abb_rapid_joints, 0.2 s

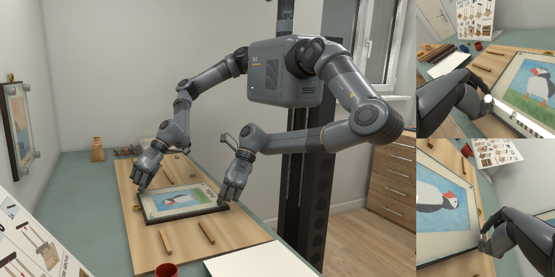R joints 55 37 -89 89 9 -40 54, 603 4 45, 30 -16 -94, 68 73 10, 7, tips 16 30 123, 25 63 125, 6 44 73, -13 41 64. L joints 12 61 -73 130 -8 -86 145, 384 182 42, 23 -25 -94, -57 -82 8, 7, tips 17 -30 123, 25 -63 124, 6 -44 73, -13 -41 64. Torso joints 729. Base. Camera 735 886 425, -38 -89 -23, -92 39 0
T_ROB_R: MoveAbsJ [55.2,36.6,-89.3,89.0,9.4,-39.9,53.6], vmax, fine, tool0;
T_ROB_R: g_MoveTo 7.2;
T_ROB_R: Set_thumb [16.0,29.7,123.4];
T_ROB_R: Set_index [24.9,62.9,124.6];
T_ROB_R: Set_middle [5.6,43.9,72.5];
T_ROB_R: Set_ring [-13.2,40.5,64.5];
T_ROB_L: MoveAbsJ [11.7,61.0,-73.2,130.5,-8.5,-86.1,145.4], vmax, fine, tool0;
T_ROB_L: g_MoveTo 7.2;
T_ROB_L: Set_thumb [16.7,-30.1,123.0];
T_ROB_L: Set_index [25.0,-63.4,124.4];
T_ROB_L: Set_middle [5.6,-44.2,72.6];
T_ROB_L: Set_ring [-13.2,-40.5,64.1];
Set_torso [729.4];
Set_base [0.0,0.0,0.0];

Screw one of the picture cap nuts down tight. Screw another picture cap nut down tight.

T_ROB_R: MoveAbsJ [52.8,32.5,-83.5,87.6,15.6,-52.9,65.9], vmax, fine, tool0;
T_ROB_R: g_MoveTo 0.0;
T_ROB_R: Set_thumb [18.0,41.7,120.4];
T_ROB_R: Set_index [23.9,52.9,121.6];
T_ROB_R: Set_middle [5.6,43.9,69.5];
T_ROB_R: Set_ring [-13.2,40.5,61.5];
T_ROB_L: MoveAbsJ [17.7,66.3,-77.2,131.5,-5.7,-78.6,126.7], vmax, fine, tool0;
T_ROB_L: g_MoveTo 0.0;
T_ROB_L: Set_thumb [17.6,-39.5,120.3];
T_ROB_L: Set_index [24.1,-53.0,120.9];
T_ROB_L: Set_middle [5.6,-44.2,69.6];
T_ROB_L: Set_ring [-13.2,-40.5,61.1];
